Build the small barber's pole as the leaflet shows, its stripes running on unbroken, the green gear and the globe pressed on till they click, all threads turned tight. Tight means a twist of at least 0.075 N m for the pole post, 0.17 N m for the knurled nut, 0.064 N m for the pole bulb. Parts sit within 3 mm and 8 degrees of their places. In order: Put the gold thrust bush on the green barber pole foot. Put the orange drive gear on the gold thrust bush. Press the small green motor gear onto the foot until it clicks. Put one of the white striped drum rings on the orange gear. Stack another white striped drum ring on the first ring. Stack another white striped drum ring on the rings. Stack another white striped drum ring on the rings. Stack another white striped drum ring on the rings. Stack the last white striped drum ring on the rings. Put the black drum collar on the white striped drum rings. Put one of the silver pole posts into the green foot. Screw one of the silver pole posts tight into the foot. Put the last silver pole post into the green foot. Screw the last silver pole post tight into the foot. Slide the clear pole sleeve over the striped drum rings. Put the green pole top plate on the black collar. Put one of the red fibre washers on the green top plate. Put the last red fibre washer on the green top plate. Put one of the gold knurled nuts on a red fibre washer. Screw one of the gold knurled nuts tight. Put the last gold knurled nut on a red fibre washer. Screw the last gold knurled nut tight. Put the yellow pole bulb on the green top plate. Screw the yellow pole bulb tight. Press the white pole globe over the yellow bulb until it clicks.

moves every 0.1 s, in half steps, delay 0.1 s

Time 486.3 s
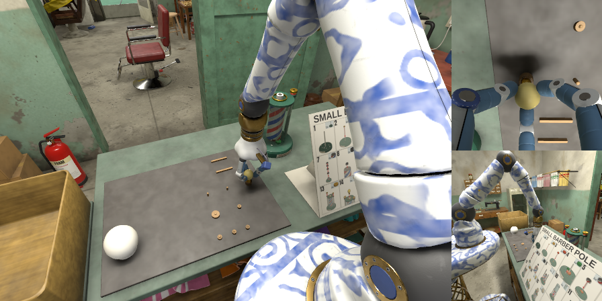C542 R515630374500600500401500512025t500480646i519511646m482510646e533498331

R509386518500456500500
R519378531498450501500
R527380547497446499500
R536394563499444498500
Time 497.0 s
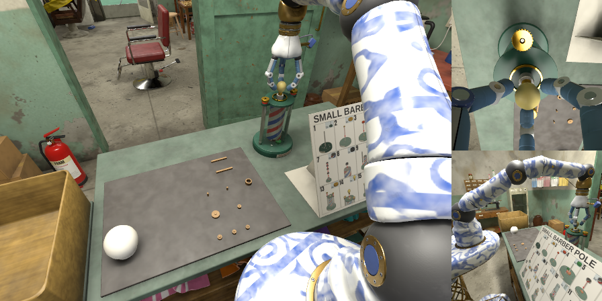C542 R543582425500600495489495401036t500474646i523514647m477513647e554518347

R500500500500516500500t500504500i496497500m505497499
R499500498500532500500
R499500498501550497500t500504500i496498500m504498500
R500500500500576496500t500501500i498499499m502499499
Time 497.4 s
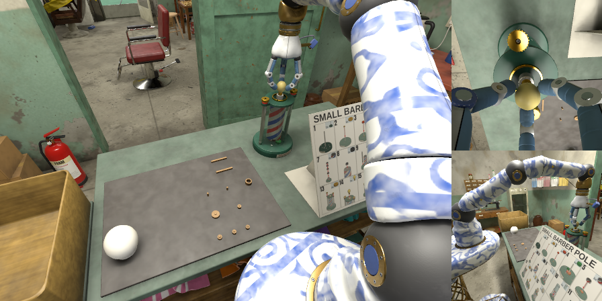C542 R543582425499600496472495404029t500477646i520511647m481511646e554517347

R500500500500598496500t500504498i494497497m505496497
R502500499500608496500t500507497i490495495m509494495
R502498499499612494500i489495495
R500498500499610494500t500507497m509494496
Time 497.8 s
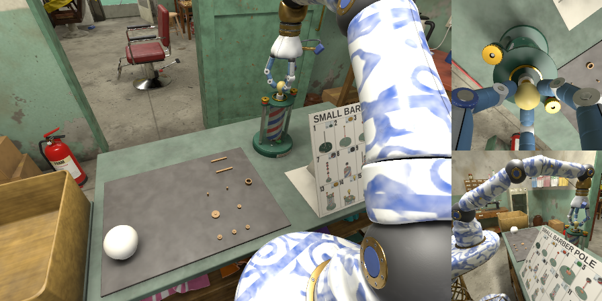C542 R543582425499600496415497447026t500479646i519510646m482510646e551516347

R499498498500610496500
R501498497500612496500
R502498499499612494500
R500498500499610494500m509495496
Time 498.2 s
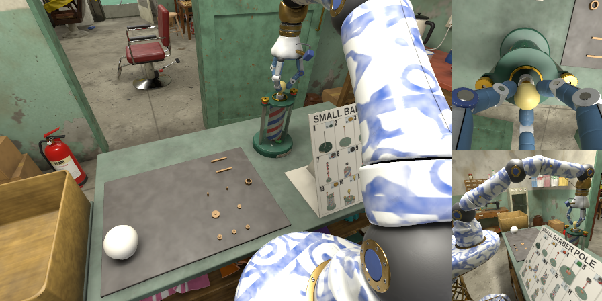C542 R543582425499600496404500527026t500479646i519510646m482510646e548515346

R499498498500610496500
R499498498500612496500
R499498498499610494500
R499498498499610494500
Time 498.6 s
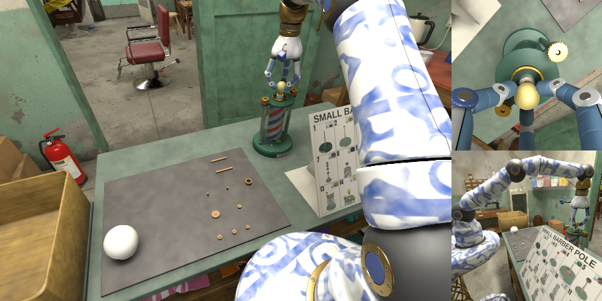C542 R543582425499600496455503589026t500479646i519510646m482510646e545515346

R500498500500610496500
R500498500500610496500
R499498498500610496500
R497498499500610496500
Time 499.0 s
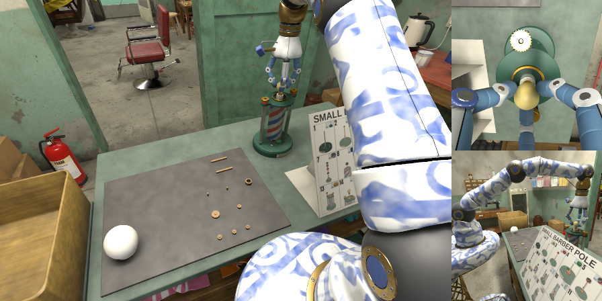C542 R543582425499600496534504594026t500479646i518510646m482510646e542515346

R500498500499612494500
R500498500499612494500
R500498500500610496500
R500498500500610496500i492496496m510494495
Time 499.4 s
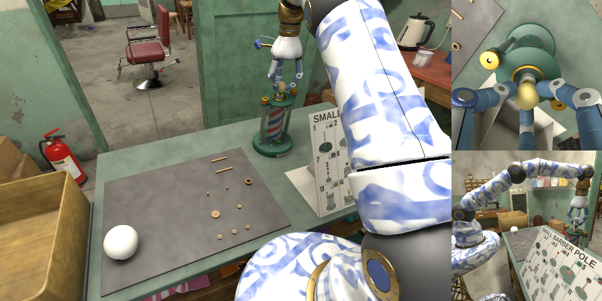C542 R543583425500600496593502538026t500479646i518510646m482511646e539516346

R498498501499610494500
R500498500499612494500
R500498500500610496500
R500498500500610496500
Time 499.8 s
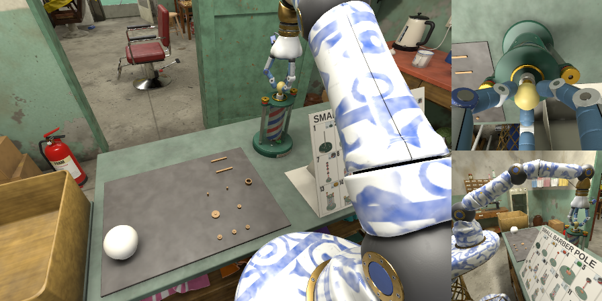C542 R543583425499600495591499458026t500479645i518510646m482511646e537517347

R500498500499612494500
R501498502499612494500
R501498502499602494500
R500498500500564496500
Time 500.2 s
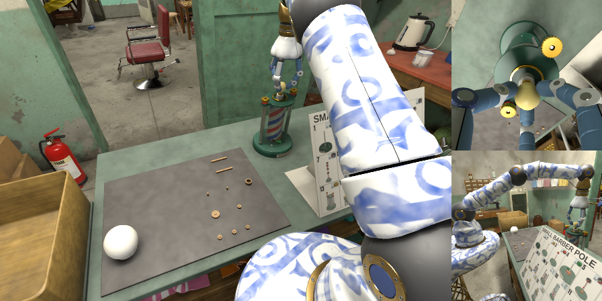C542 R543583425499600495530496405026t500480645i519511646m482511646e535519347

hold
R500498500500504500500
hold
hold
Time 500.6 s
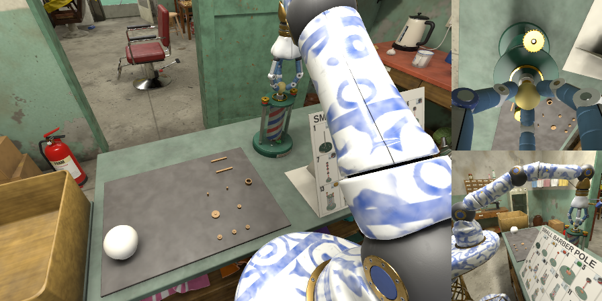C542 R543583425499600495511496401026t500480645i519511646m482511646e534519347

R500498500500496500500t500504498i493497497m507494496
R502498499500492500500t500501499i498499499m502498499
R502498499500490500500t500499500i501500500m500501500
R500498500500482500500t500499500i502500500m499501500
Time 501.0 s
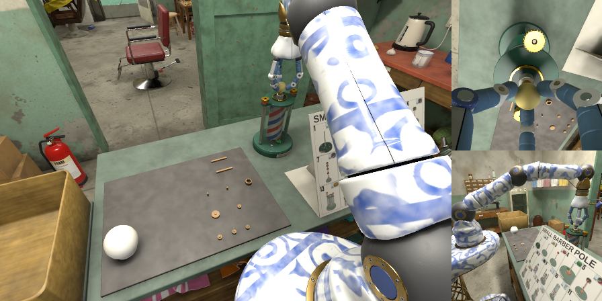C542 R543583425499600495515496401027t500479645i519511646m481511646e534519347

R500498500499446503500t500498500i502501500m499501500
R500500500500406504500m499501500
R500500500501390506500
R499500498501386506500
